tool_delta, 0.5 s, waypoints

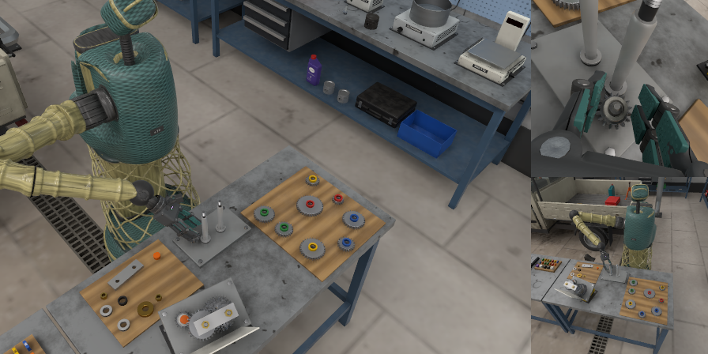R -196 1377 1051, 71 70 -9, -12 0 -99, 45. Base. Camera 1455, 3 72 69, 100 -5 0

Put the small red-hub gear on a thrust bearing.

R518412492497500502505 B500500501
